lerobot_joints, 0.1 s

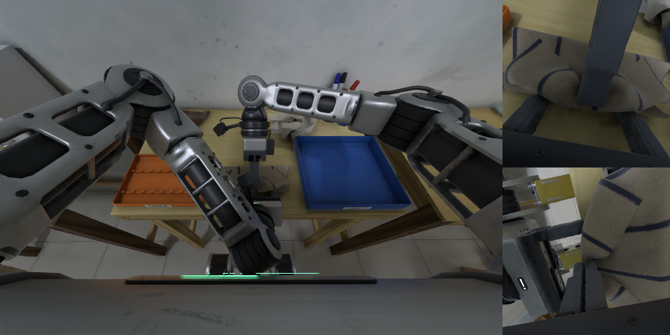R joints 73 14 -87 85 111 -100 -16, 311 -7 70, -63 1 -77, 77 -1 -63, 2. L joints 82 -6 -126 125 -150 107 142, 309 -10 25, 77 -1 -64, -1 -100 0, 80. Torso joints 330. Base. Head 0 56. Camera 111 0 441, 56 0 -83, 0 -100 0
{"right_j1.pos": 72.7, "right_j2.pos": 13.9, "right_j3.pos": -86.5, "right_j4.pos": 85.1, "right_j5.pos": 110.9, "right_j6.pos": -99.8, "right_j7.pos": -15.9, "right_grip.pos": 2, "left_j1.pos": 81.8, "left_j2.pos": -6.4, "left_j3.pos": -126.4, "left_j4.pos": 125.1, "left_j5.pos": -150.1, "left_j6.pos": 106.8, "left_j7.pos": 141.5, "left_grip.pos": 73, "t1.pos": 330.5, "forward.pos": 0.0, "left.pos": 0.0, "turn_left.pos": 0.0, "pan.pos": -0.1, "tilt.pos": 56.1}

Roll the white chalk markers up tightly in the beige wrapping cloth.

{"right_j1.pos": 71.1, "right_j2.pos": 12.9, "right_j3.pos": -86.8, "right_j4.pos": 81.6, "right_j5.pos": 112.2, "right_j6.pos": -101.0, "right_j7.pos": -18.0, "right_grip.pos": 0, "left_j1.pos": 81.8, "left_j2.pos": -6.4, "left_j3.pos": -126.4, "left_j4.pos": 125.1, "left_j5.pos": -150.2, "left_j6.pos": 106.7, "left_j7.pos": 141.5, "left_grip.pos": 73, "t1.pos": 330.5, "forward.pos": 0.0, "left.pos": 0.0, "turn_left.pos": 0.0, "pan.pos": -0.2, "tilt.pos": 56.0}
